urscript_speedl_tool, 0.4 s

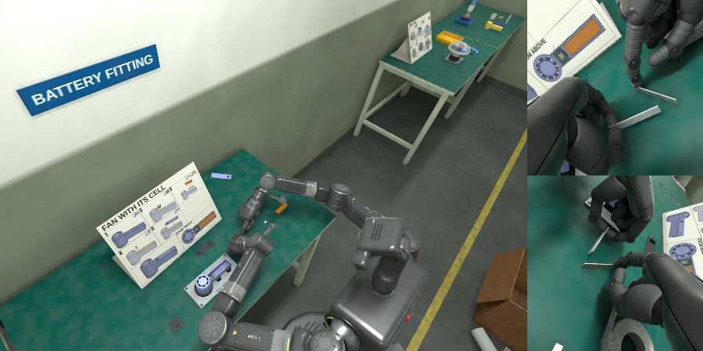R 23 1162 743, -6 100 -8, -64 -10 -76, 0, tips 32 78 95, 29 110 121, 5 40 64, -10 38 59, -22 37 54. L -9 1166 618, 0 100 0, 80 0 -60, 0, tips 17 -38 106, 19 -51 108, 7 -45 63, -10 -43 56, -22 -42 51. Base. Camera 1177, 6 74 67, 100 -8 0

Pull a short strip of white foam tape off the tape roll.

speedl(in_tool([-0.005, -0.005, -0.016, -0.02, 0.00, 0.00]), a=5) # right
rq_move(255) # right
set_thumb([0.000, 0.000, 0.000]) # right
set_index([0.000, 0.000, 0.000]) # right
set_middle([0.000, 0.000, 0.000]) # right
set_ring([0.000, 0.000, 0.000]) # right
set_little([0.000, 0.000, 0.000]) # right
speedl(in_tool([-0.009, 0.026, -0.103, 0.00, 0.00, 0.00]), a=5) # left
rq_move(255) # left
set_thumb([0.000, 0.014, 0.002]) # left
set_index([-0.003, -0.016, 0.005]) # left
set_middle([0.000, 0.000, 0.000]) # left
set_ring([0.000, 0.000, 0.000]) # left
set_little([0.000, 0.000, 0.000]) # left
set_base([0.000, 0.000, 0.000])
